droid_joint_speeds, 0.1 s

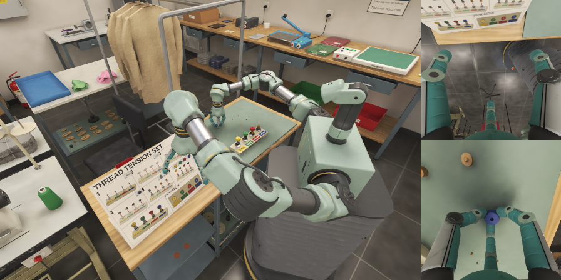R joints 103 53 -114 79 -108 93 -111, 546 -410 827, 0 0 -100, 29 -96 0, 21, tips 0 -17 146, 17 10 146, -17 9 146. L joints 129 32 -103 78 -108 133 -99, 503 214 1125, 0 0 -100, -9 -100 0, 142, tips 0 82 147, 71 -41 147, -71 -41 147. Torso joints 249. Base. Camera 306 666 1664, 20 -73 -66, -97 -24 -3

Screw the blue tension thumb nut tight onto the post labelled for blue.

[0.10, 0.01, -0.02, 0.01, 0.00, 0.10, -0.05, 0.96, 0.000, 0.000, 0.000, 0.000, 0.000, 0.000, 0.000, 0.000, 0.000, 0.00, 0.00, 0.00, 0.00, 0.00, 0.00, 0.00, 0.00, 0.000, 0.000, 0.000, 0.000, 0.000, 0.000, 0.000, 0.000, 0.000, 0.000, 0.000, 0.000, 0.00]
